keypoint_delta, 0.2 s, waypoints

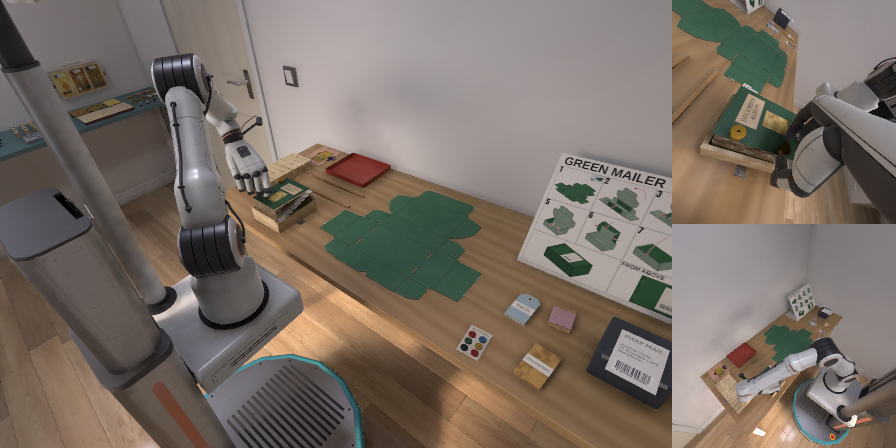R -322 660 1067, -1 100 0, 55 1 -84, 13, tips 24 42 155, 25 90 156, 9 63 98, -14 57 87, -31 57 79. Base. Camera 749, -6 60 80, 99 10 0

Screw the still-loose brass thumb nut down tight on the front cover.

R502500499491500491511499512t500500500i500501501m500500503r500500501l500500501
